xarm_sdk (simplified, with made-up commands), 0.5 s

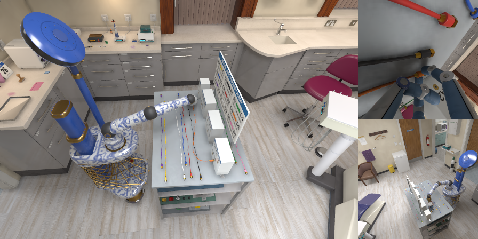R 713 333 909, 23 67 -70, 21 67 71, 22, tips 0 29 102, 12 8 148, -12 8 148. Base. Camera 485 -796 1968, 6 65 -75, 100 -8 2
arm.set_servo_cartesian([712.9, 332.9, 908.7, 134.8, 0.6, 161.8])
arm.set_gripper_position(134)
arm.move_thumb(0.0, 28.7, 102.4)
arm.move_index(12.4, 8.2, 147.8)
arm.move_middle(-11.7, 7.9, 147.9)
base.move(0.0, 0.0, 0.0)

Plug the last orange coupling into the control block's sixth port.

arm.set_servo_cartesian([713.2, 333.6, 904.4, 135.1, 0.6, 161.9])
arm.set_gripper_position(33)
arm.move_thumb(0.0, 28.6, 102.4)
arm.move_index(2.8, -0.6, 140.3)
arm.move_middle(-1.8, -1.0, 140.5)
